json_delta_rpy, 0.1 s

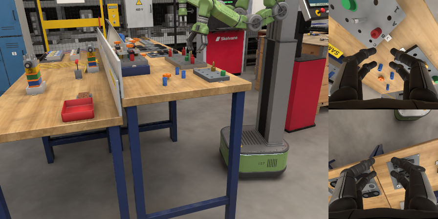R 510 -407 1071, 0 0 -100, 0 100 0, 36, tips 18 -26 146, 18 26 147, -18 26 147, -18 -26 147. L 492 298 996, 26 3 -97, -81 54 -20, 31, tips 18 23 147, 18 -24 147, -18 -23 147, -18 23 146. Base. Camera 666 1796 1225, 1 -93 -37, -100 0 -4

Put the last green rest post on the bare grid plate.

{"left": {"position": {"x": -9.4, "y": 24.4, "z": -2.6}, "rotation": {"roll": 0.7, "pitch": 0.7, "yaw": 0.4}}}
